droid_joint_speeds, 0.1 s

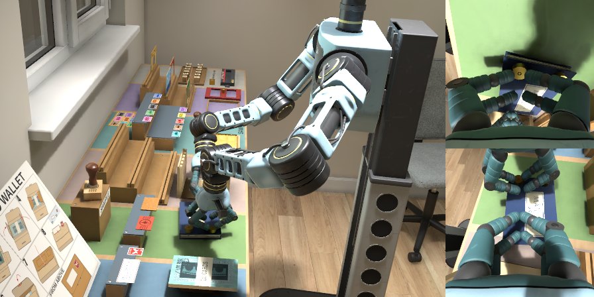R joints 29 6 -54 81 64 -68 30, 378 140 44, -18 69 -71, 97 25 0, 0, tips 18 -6 130, 19 7 130, -19 9 130, -19 -4 130. L joints 41 68 -77 120 59 -62 -100, 356 231 15, 7 -15 -99, 90 43 0, 12, tips 19 14 107, 19 -14 107, -19 -10 107, -19 11 107. Torso joints 711. Base. Camera 208 1393 795, 10 -90 -42, -99 -13 6

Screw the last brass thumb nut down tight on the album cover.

[0.00, 0.00, 0.00, 0.00, 0.00, 0.00, 0.00, 1.00, 0.000, 0.000, 0.000, 0.000, 0.000, 0.000, 0.000, 0.000, 0.000, 0.000, 0.000, 0.000, 0.01, 0.02, 0.01, 0.03, 0.02, -0.02, -0.04, 1.00, 0.000, 0.000, 0.000, 0.000, -0.019, 0.002, 0.000, 0.000, 0.000, 0.000, 0.000, 0.000, 0.000, 0.000, 0.000, 0.00]
